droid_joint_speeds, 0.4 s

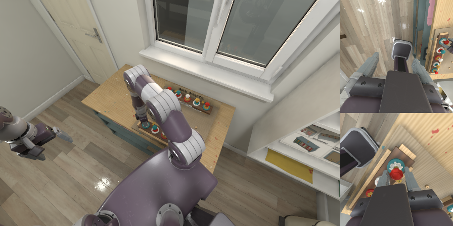R joints 4 54 24 90 1 12 -71, 446 -218 88, 1 0 -100, 91 -40 0, 44. L joints -2 3 23 98 0 56 2, 415 177 412, 0 0 -100, 0 -100 0, 94. Torso joints 829. Base. Head -43 57. Camera -6 -48 912, 40 -37 -84, -68 -73 0

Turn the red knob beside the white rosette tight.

[0.01, -0.01, 0.03, -0.03, 0.01, 0.01, -1.95, 0.68, 0.00, 0.00, 0.00, 0.00, 0.00, 0.00, 0.00, 0.00, 0.000, 0.000, 0.000, 0.000, 0.00, 0.00]
